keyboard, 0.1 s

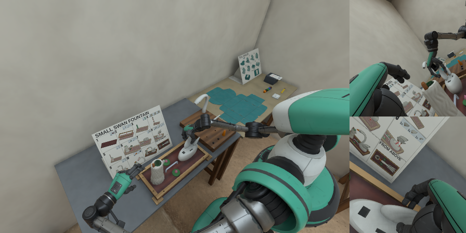R 120 807 671, 8 99 -12, -66 14 74, 32, tips 15 23 125, 24 70 125, 6 70 125, -10 41 65, -22 39 58. L -141 729 380, 40 64 66, -33 77 -55, 83, tips 15 2 125, 24 -96 126, 7 -96 125, -10 -41 66, -22 -39 59. Base. Camera 889, 3 67 74, 100 -4 0

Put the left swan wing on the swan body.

R> r4 x1
